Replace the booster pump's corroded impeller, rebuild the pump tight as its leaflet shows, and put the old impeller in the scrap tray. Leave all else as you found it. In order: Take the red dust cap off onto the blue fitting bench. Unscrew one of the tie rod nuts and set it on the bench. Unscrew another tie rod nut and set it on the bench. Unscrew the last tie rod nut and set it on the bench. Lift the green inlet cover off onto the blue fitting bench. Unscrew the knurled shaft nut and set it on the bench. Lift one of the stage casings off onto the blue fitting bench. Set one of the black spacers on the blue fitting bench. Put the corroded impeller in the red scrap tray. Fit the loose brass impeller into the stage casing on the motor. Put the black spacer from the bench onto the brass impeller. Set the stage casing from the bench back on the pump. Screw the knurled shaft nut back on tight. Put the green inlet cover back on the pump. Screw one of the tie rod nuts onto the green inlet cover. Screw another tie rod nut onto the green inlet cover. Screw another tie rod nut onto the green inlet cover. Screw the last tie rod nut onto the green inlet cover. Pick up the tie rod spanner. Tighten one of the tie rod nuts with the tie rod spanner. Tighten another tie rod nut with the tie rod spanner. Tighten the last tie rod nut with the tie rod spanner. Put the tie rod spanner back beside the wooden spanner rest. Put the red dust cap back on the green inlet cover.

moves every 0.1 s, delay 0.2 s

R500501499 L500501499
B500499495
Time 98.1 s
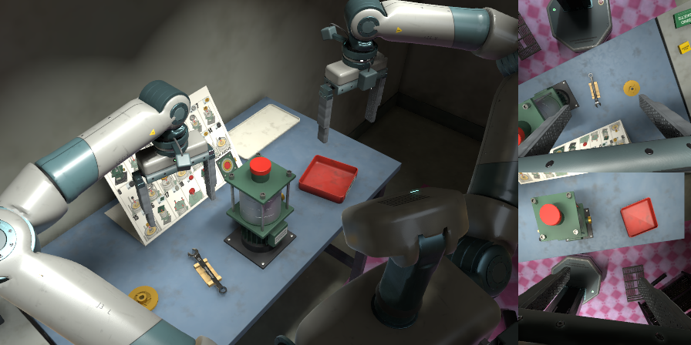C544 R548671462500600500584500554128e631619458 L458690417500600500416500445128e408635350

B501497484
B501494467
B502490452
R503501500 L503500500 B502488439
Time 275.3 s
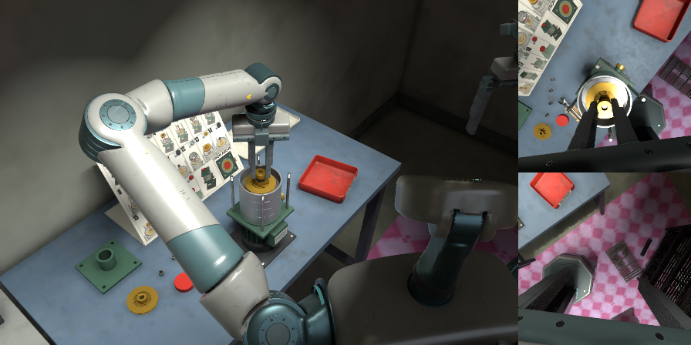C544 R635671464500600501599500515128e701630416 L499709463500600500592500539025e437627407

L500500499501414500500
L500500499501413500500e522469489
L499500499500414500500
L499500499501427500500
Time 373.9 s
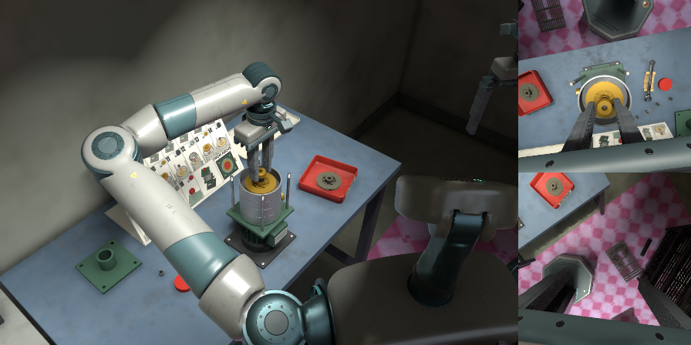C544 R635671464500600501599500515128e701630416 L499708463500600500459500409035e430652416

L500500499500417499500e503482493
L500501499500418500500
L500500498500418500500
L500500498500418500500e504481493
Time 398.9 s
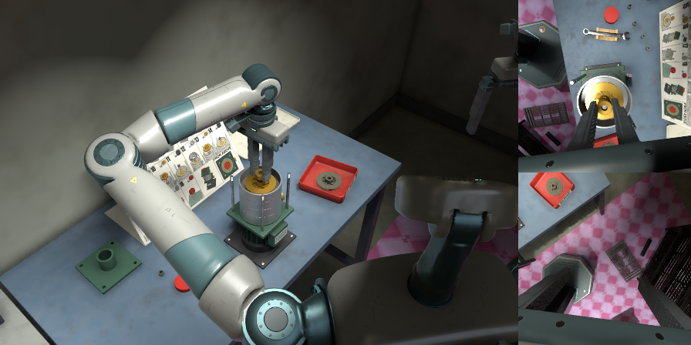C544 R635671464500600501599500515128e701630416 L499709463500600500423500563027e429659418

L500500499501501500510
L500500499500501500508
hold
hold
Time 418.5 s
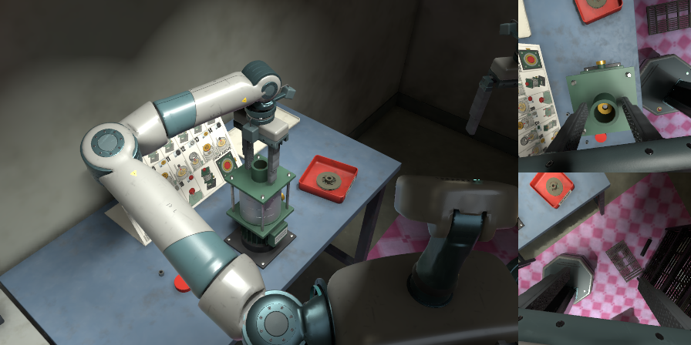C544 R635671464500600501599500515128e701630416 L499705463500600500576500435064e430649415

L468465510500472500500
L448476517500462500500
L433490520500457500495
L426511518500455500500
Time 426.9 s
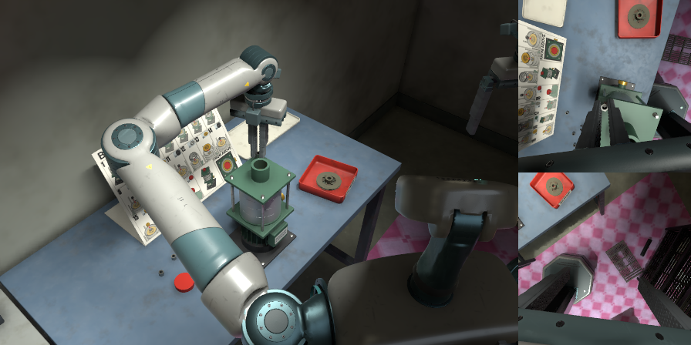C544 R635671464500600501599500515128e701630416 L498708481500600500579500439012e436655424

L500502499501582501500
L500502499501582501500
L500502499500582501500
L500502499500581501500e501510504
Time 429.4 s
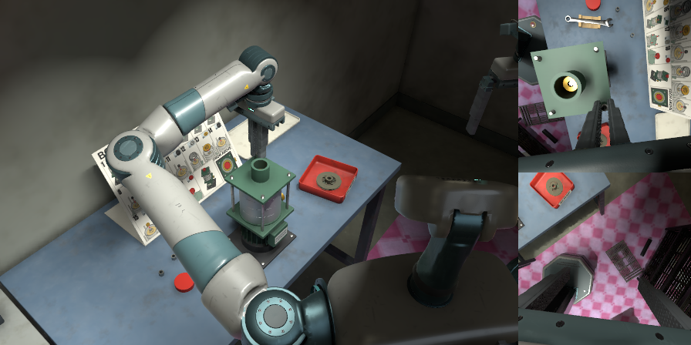C544 R635671464500600501599500515128e701630416 L498709481500600500424500565022e436664427

L500501499500491500500e500489497
L500501499500469500500e500474492
L499500499500446500500
L500500499500430500500
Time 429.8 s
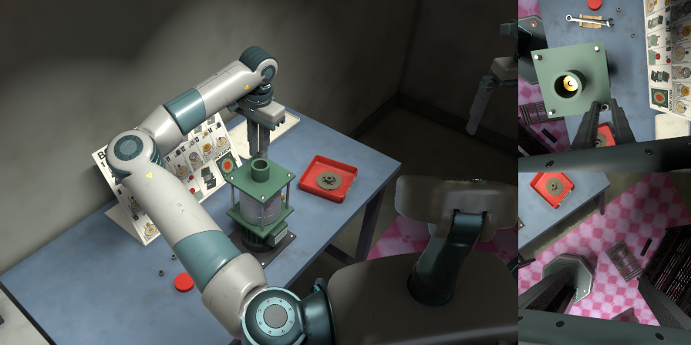C544 R635671464500600501599500515128e701630416 L498709481500600500415500553021e436662426

L499500499500422499500e500483494
L500501499500419499500
L500500499501418499500
L500500499500418500500e501486495
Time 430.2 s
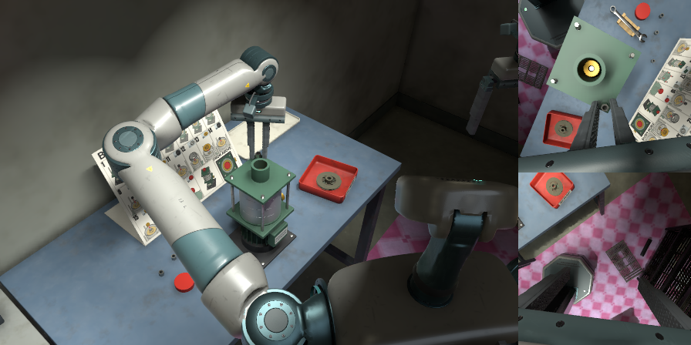C544 R635671464500600501599500515128e701630416 L498709481500600500403500477021e436655424

L500500499500418500500
L500500499500418499500
L500501499500417499500e502485495
L500501498500417499500
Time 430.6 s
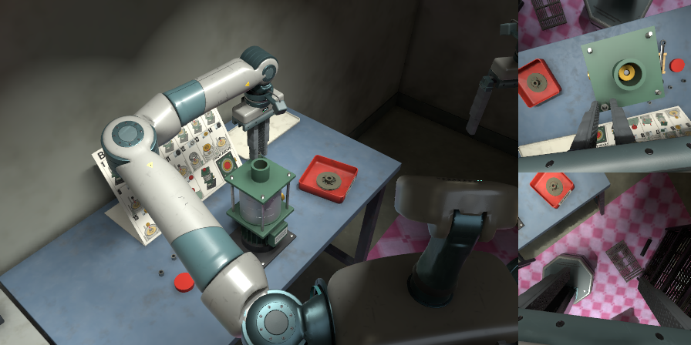C544 R635671464500600501599500515128e701630416 L498709481500600500444500417021e437651423

L500500499500417499500
L500500499500418500500
L500500499500418500500e504483495
L500500499500418500500
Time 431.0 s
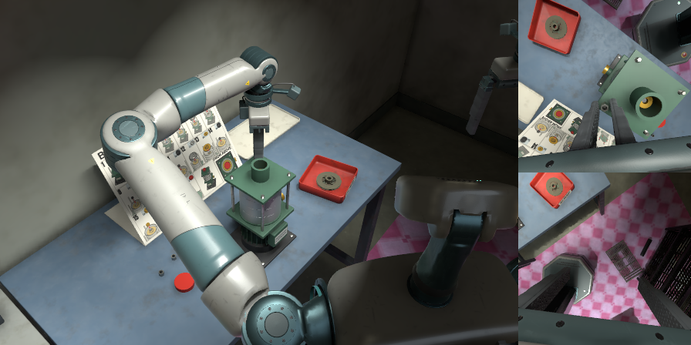C544 R635671464500600501599500515128e701630416 L498709481500600500537500407021e437647421

L499500499501418500500
L500500499501418500500e505481494
L499501499500417500500
L500500499500417499500
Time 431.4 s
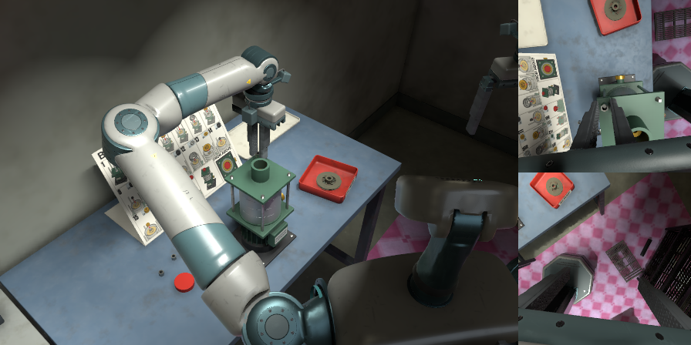C544 R635671464500600501599500515128e701630416 L498709481500600500590500456021e439642420

L500501499500416499500e508479493
L500500499500415500500
L500500499500414500500
L500500499500417500500
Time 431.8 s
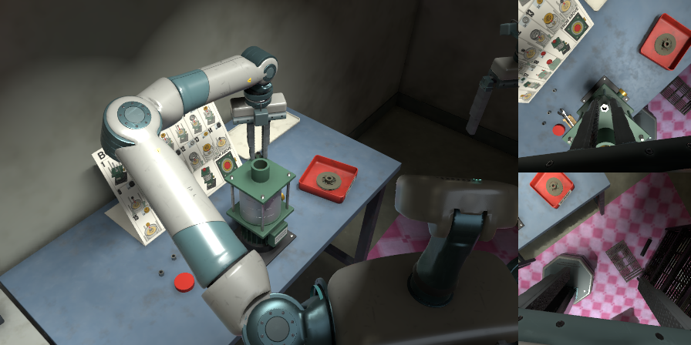C544 R635671464500600501599500515128e701630416 L498709481500600500586500550021e441636418

L499500499501425500500
L500501499501441500479e509483495
L500500499500462500500
L500500499
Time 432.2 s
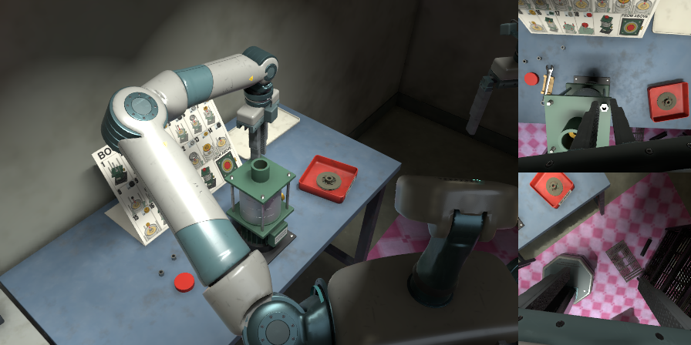C544 R635671464500600501599500515128e701630416 L498709481500600500534500594019e444630416

hold
L500500499500509500500
L500500499500534500500
L500500499500558500500
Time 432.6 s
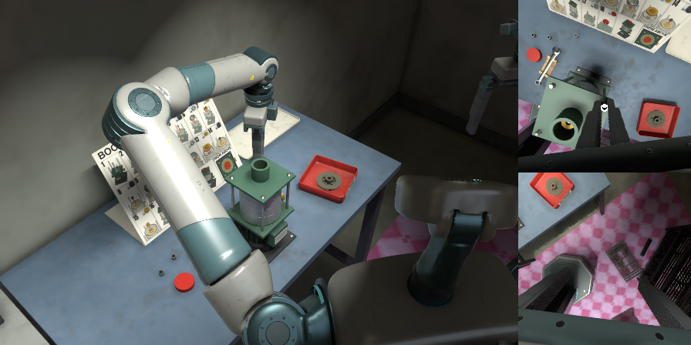C544 R635671464500600501599500515128e701630416 L498709481500600500522500598012e445629416

L500500499500575500500e490520506
L500500499500582500500
L500500499500585500500
L500500499500585500500e491520506
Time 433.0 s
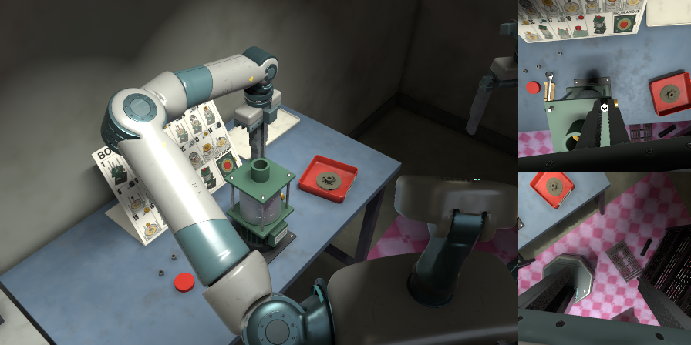C544 R635671464500600501599500515128e701630416 L498709481500600500575500566012e442634417

L500500499500585500500
L500500499500584500500
L500500499500583500500e494518505
L500500499500582500500
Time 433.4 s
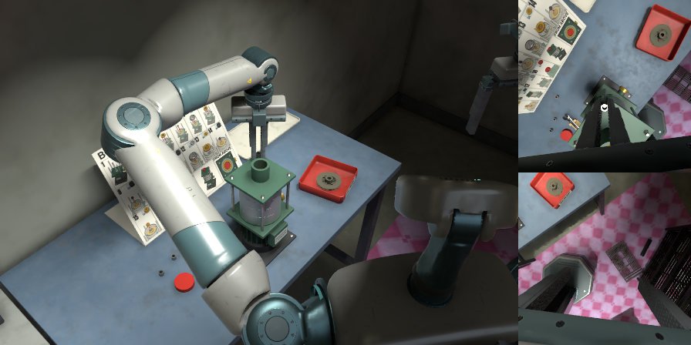C544 R635671464500600501599500515128e701630416 L498709481500600500599500484012e439640419

L500500499500582500500
L500500499500582500500e496516505
L500500499500583500500
L500500499500583500500
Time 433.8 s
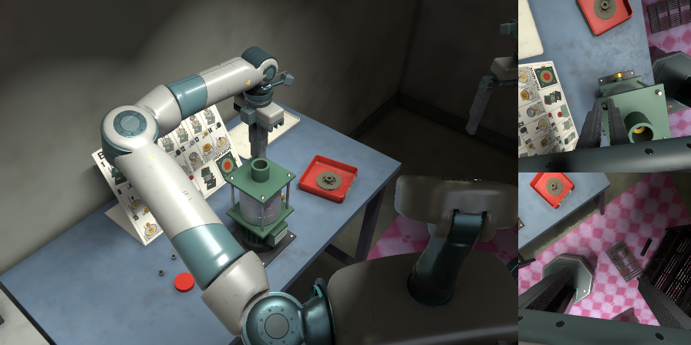C544 R635671464500600501599500515128e701630416 L498709481500600500544500410012e438646421

L500500499500583500500e498514505
L500500499500582500500
L500500499501582500500
L500500499501582500500
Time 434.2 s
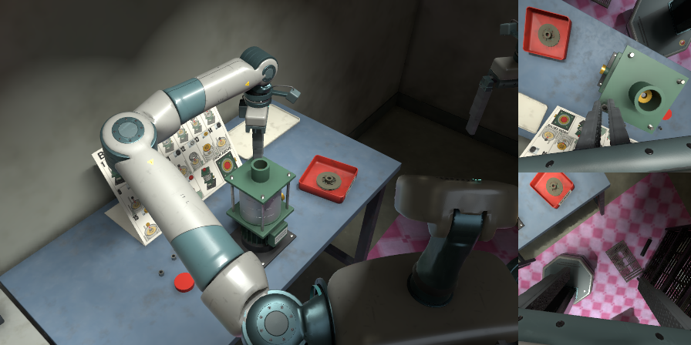C544 R635671464500600501599500515128e701630416 L498709481500600500470500405012e437650422

L500500499501582500500e499513504
L500500499500582501500
L500500499500582501500
L500500499501583501500e500511504
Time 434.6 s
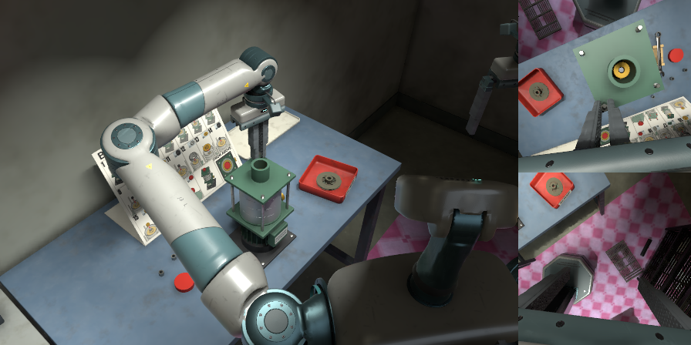C544 R635671464500600501599500515128e701630416 L498709481500600500409500459012e436654423

L500500499501578500500
L500500499501571500500
L500500499500554501500
L500500499500534500500
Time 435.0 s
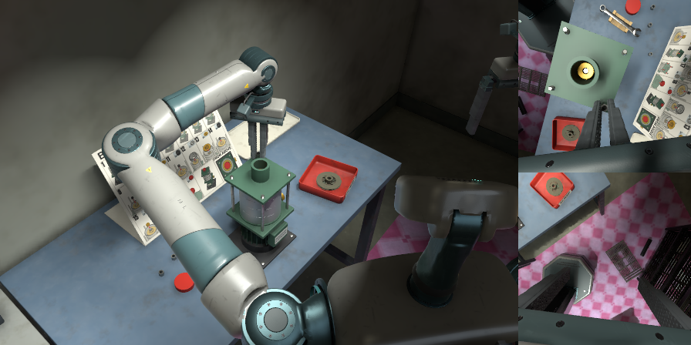C544 R635671464500600501599500515128e701630416 L498709481500600500408500539012e436658425

hold
hold
hold
hold
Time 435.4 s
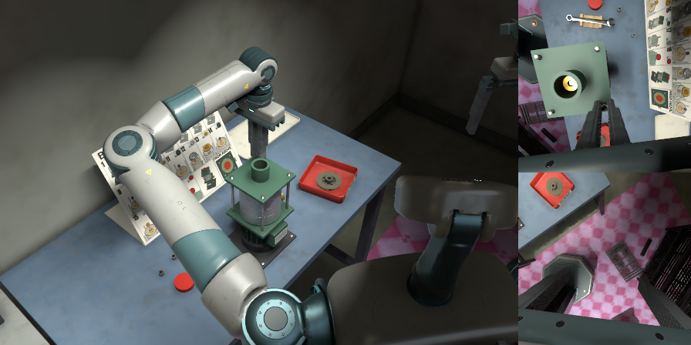C544 R635671464500600501599500515128e701630416 L498709481500600500423500564012e436660425

L500500499500500500510
L500500499500500500509
hold
hold
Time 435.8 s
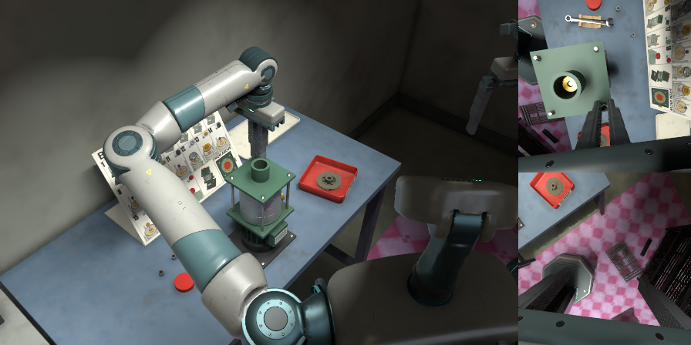C544 R635671464500600501599500515128e701630416 L498709481500600500424500564022e436660425

hold
L500501499500485500500e500485495
L500501499500462500500e501478493
L500500499500440500500
L500500499500427500500
L500500499500421500500e502484495
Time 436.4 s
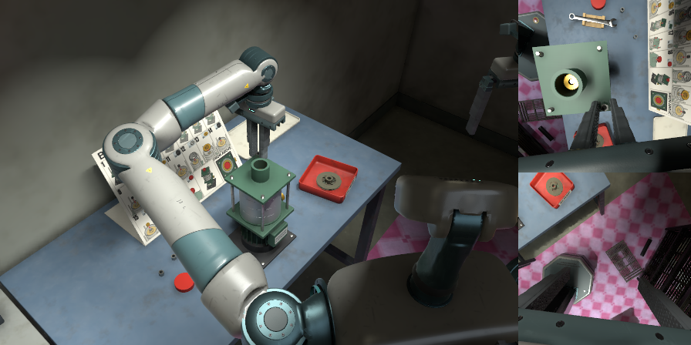C544 R635671464500600501599500515128e701630416 L498709481500600500413500549021e436655424

L499500499500419500500
L499500499500418500500
L500500498501418499500e502483494
L500500499501417499500
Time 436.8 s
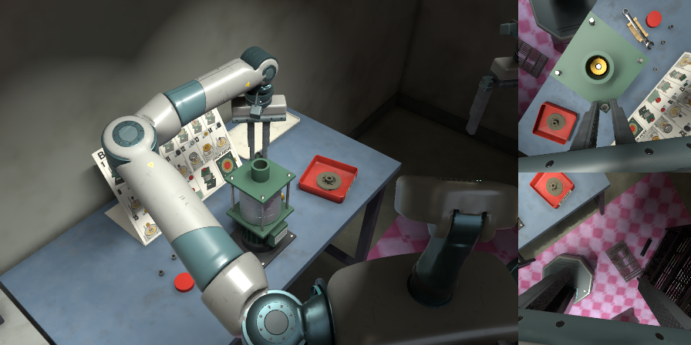C544 R635671464500600501599500515128e701630416 L498709481500600500404500471021e437651423

L500500499501417499500
L500501499500418499500
L500501499500421499500
L500501499500424499500
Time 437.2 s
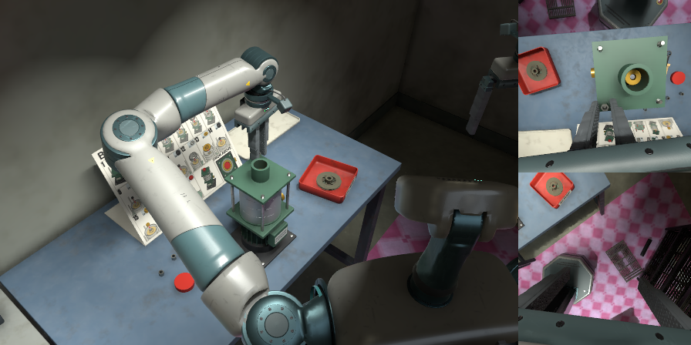C544 R635671464500600501599500515128e701630416 L498709481500600501470501405021e438646421

L499500499500424500500
L500500498500422500500
L500500499500420500500e505484495
L500500499500419499500
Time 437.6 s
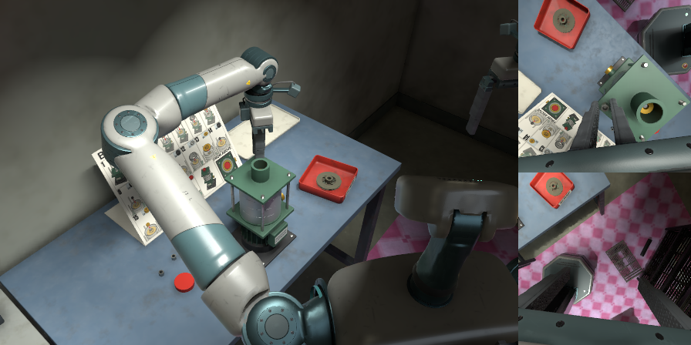C544 R635671464500600501599500515128e701630416 L498709481500600500547500412021e439643420

L500500499500417499500e507480494
L500500499500416499500
L500500499500415500500
L500500499500414500500e511477493
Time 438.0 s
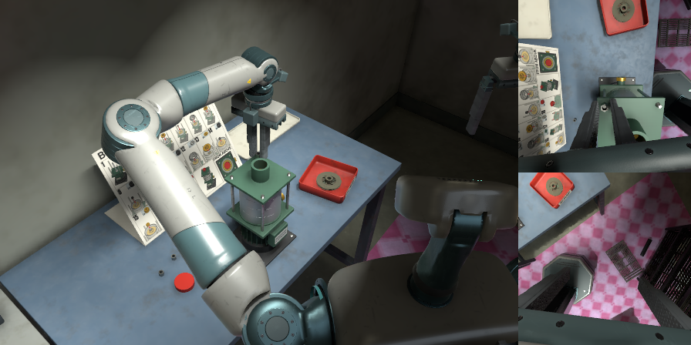C544 R635671464500600501599500515128e701630416 L498709481500600500597500477021e440637418

L499501499500414500500
L499500499500413500500
L499500499500418500500
L500500499500426500500e514478494
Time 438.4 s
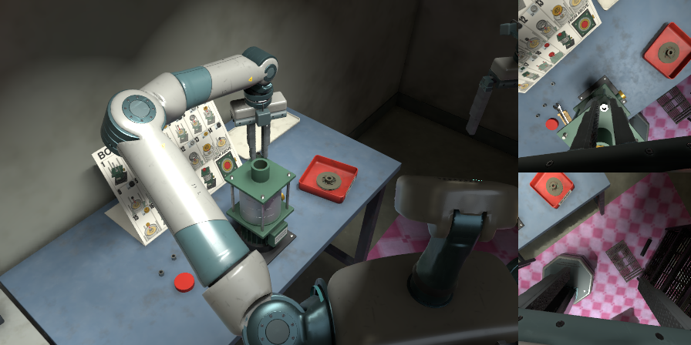C544 R635671464500600501599500515128e701630416 L498709481500600500585500552021e444631416

L500500499500443500479
L500500499500464500500
hold
hold
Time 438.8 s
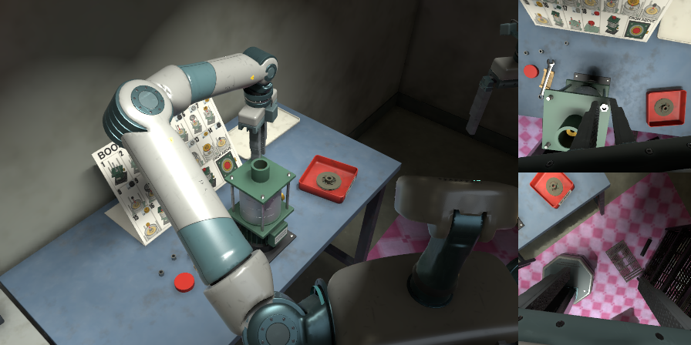C544 R635671464500600501599500515128e701630416 L498709481500600500524500597012e447625415

L500501499501511500500
L500501499501537500500
L500501499501561500500
L500501499500576500500e487521507
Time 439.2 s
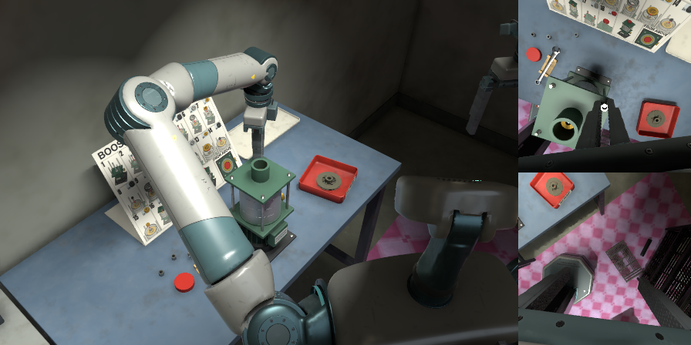C544 R635671464500600501599500515128e701630416 L498709481500600500528500596012e447626415

L500501499500583500500
L500501499500585500500
L500501499500586500500
L500501499501586500500e491522507
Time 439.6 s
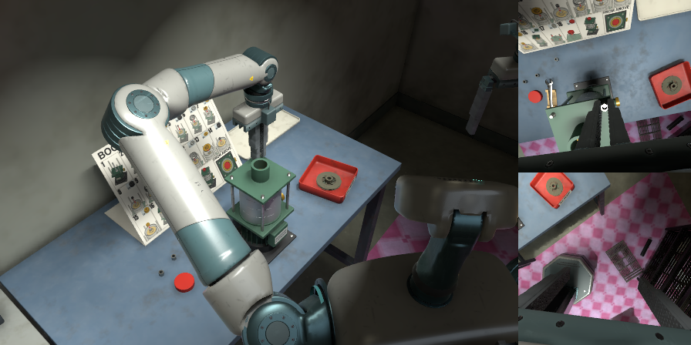C544 R635671464500600501599500515128e701630416 L498709481500600500589500546012e443632417

L500501499501586500500
L500501499501584500500
L500501499500583500500e494519506
L500501499500583500500
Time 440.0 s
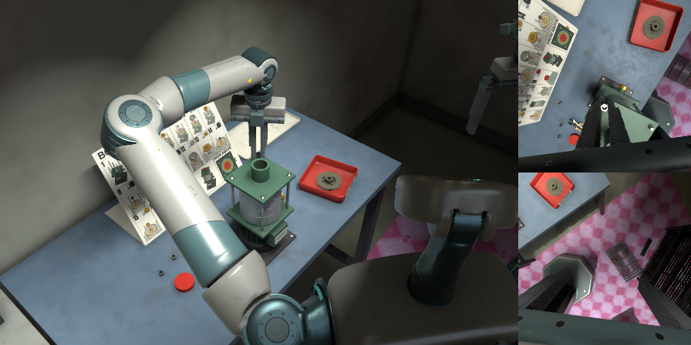C544 R635671464500600501599500515128e701630416 L498709481500600500592500460012e440639419

L500501499500583500500
L500501499500583500500e496517506
L500501499500582500500
L500501499500582500500
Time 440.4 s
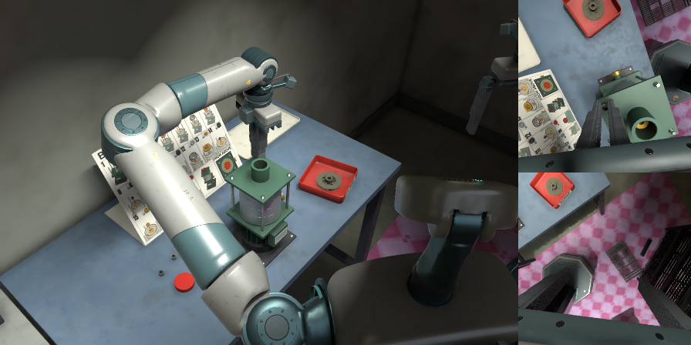C544 R635671464500600501599500515128e701630416 L498709481500600500529500404012e438645420

L500501499500582500500e497515505
L500501499500582500500
L500501499500582501500
L500501499501583501500e499513505
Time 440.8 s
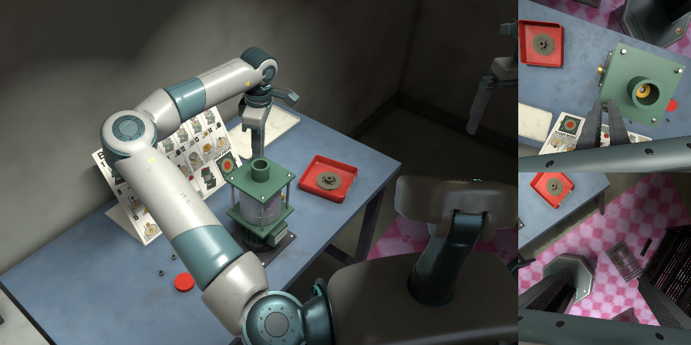C544 R635671464500600501599500515128e701630416 L498709481500600500447500415012e437649422

L500501499501583501500
L500501499500583500500
L500501499500582500500e499513504
L500501499500576500500
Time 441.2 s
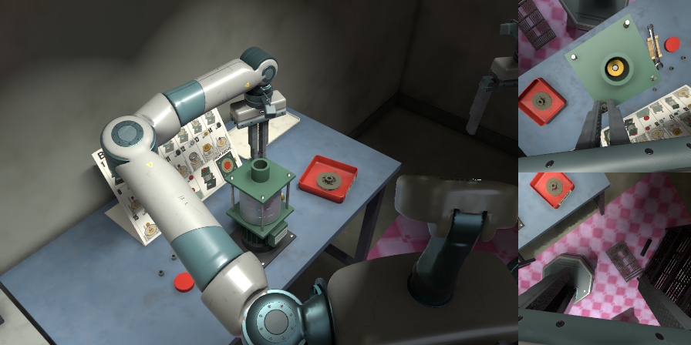C544 R635671464500600501599500515128e701630416 L498709481500600500401500484012e436653423

L500500499500568500500
L500500499500550500500
hold
hold
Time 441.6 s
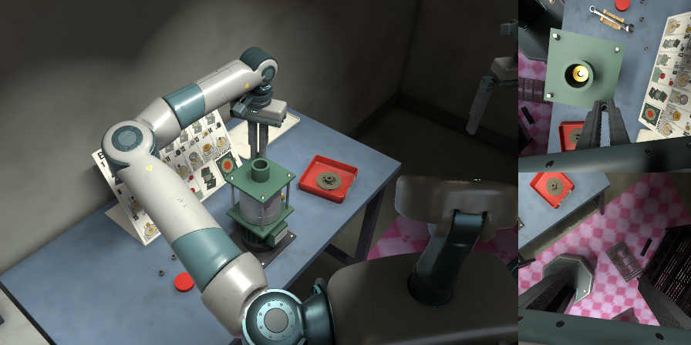C544 R635671464500600501599500515128e701630416 L498709481500600500416500555012e436657424

hold
hold
hold
L500500499500500500510
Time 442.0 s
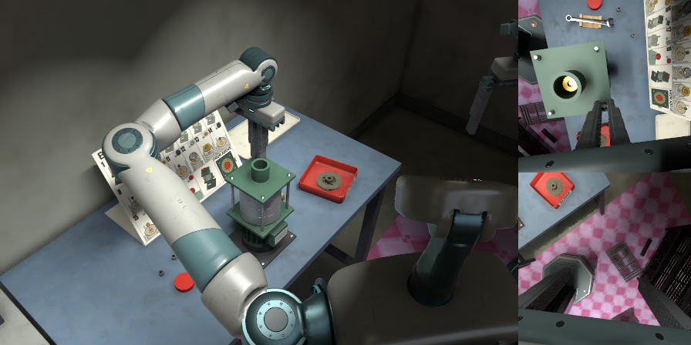C544 R635671464500600501599500515128e701630416 L498709481500600500423500564012e436658425

L500500499500500500509
hold
hold
L500501499501499500500
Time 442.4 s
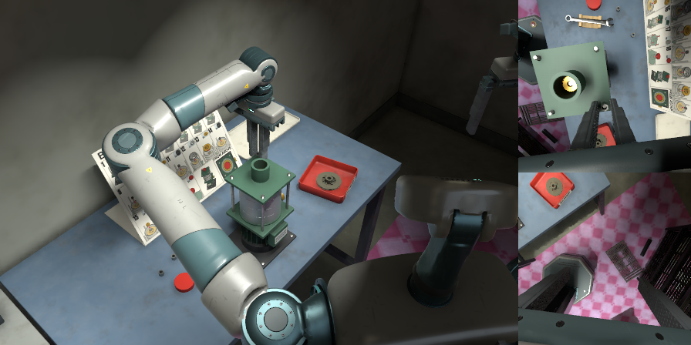C544 R635671464500600501599500515128e701630416 L498709481500600500423500564021e436658425

L500501499500481500500e501487496
L500501499500458500500e502478493
L500500499500437500500
L500500499500425500500e503478493
L500500499500420500500
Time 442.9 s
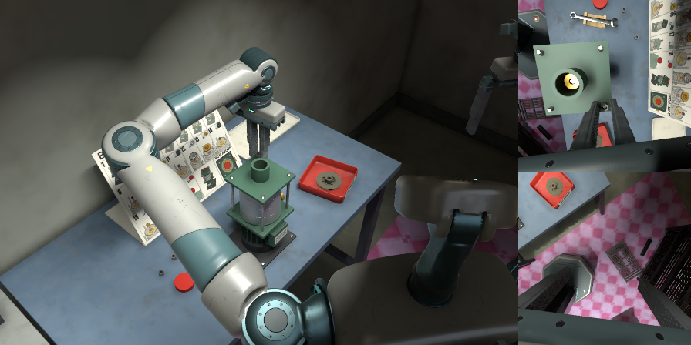C544 R635671464500600501599500515128e701630416 L498709481500600500411500546021e437653423

L499500499500418499500
L500500499500418499500e502485495
L499500499501418499500
L500501499500419500500
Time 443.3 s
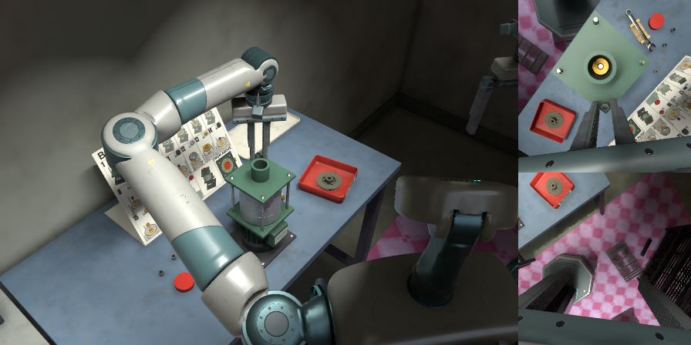C544 R635671464500600501599500515128e701630416 L498709481500600500406500466021e437648422

L500501498500422500500
L500501499500424499500
L499500499500423499500
L499500499500421499500
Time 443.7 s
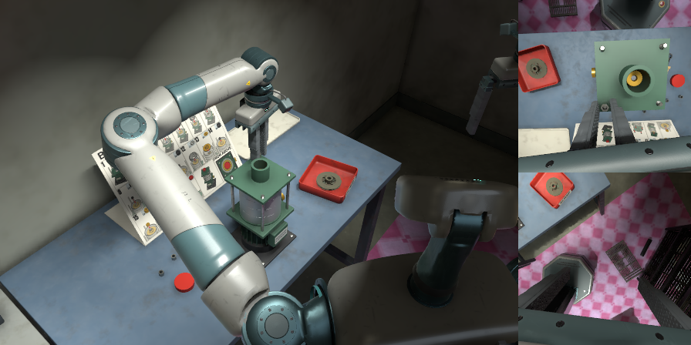C544 R635671464500600501599500515128e701630416 L498709481500600500471500404021e438644421

L500500499500419500500e506483495
L500500499500419500500
L500500499500417500500
L500500499501416500500e508479494
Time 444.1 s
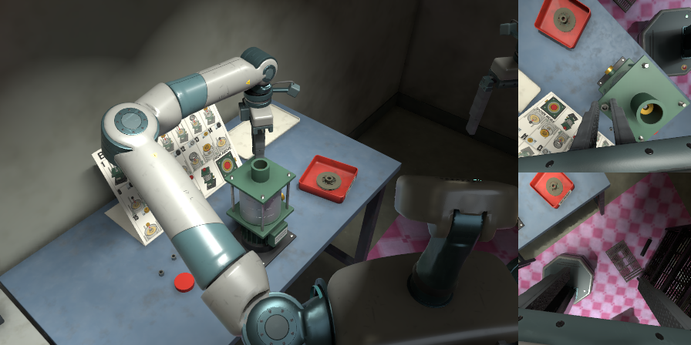C544 R635671464500600501599500515128e701630416 L498709481500600500550500414021e439640419

L500501499501414500500
L500500499500414500500e511476493
L500501499500414499500
L500500499500414499500
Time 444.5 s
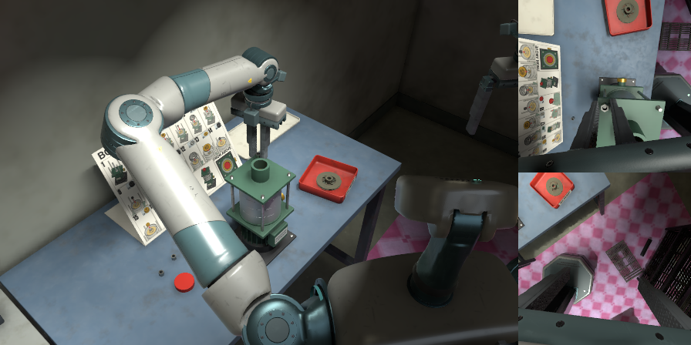C544 R635671464500600501599500515128e701630416 L498709481500600500596500473021e442634418

L500500499500413500500e515475492
L499500499500414500500
L500500499500420500500e509486496
L500500499500430500479e503495499
